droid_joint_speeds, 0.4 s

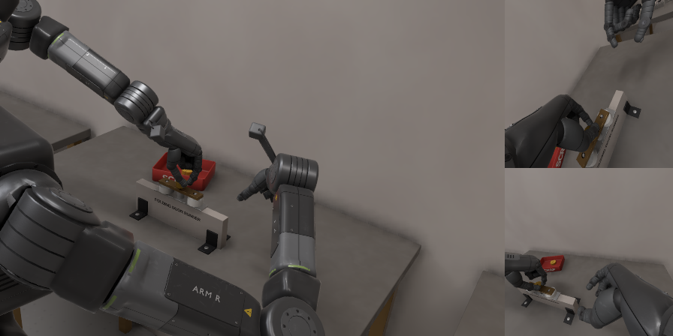R joints 53 39 -45 99 -107 58 -135, 523 -77 191, -14 65 -74, 98 21 0, 21, tips 15 22 125, 15 72 126, 6 44 74, -10 40 66, -21 39 60. L joints 109 37 -124 108 -120 42 -114, 506 113 132, 1 0 -100, -93 37 -1, 0, tips 27 -45 119, 16 -62 125, 7 -44 65, -10 -42 58, -22 -40 53. Torso joints 340. Base. Camera -230 -751 787, 66 59 -47, 70 -70 10

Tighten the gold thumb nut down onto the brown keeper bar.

[0.00, 0.00, 0.00, -0.01, 0.01, -0.01, -0.02, 0.78, 0.000, 0.000, 0.000, 0.000, 0.000, 0.000, 0.000, 0.000, 0.000, 0.000, 0.000, 0.000, 0.000, 0.000, 0.000, -0.15, -0.27, 0.23, 0.05, -0.30, 1.07, 1.47, 0.73, -0.014, 0.034, -0.001, -0.002, -0.018, -0.001, 0.000, -0.001, 0.011, 0.000, 0.004, 0.015, 0.000, 0.002, 0.010, 0.001, 0.000, 0.001, 0.004]
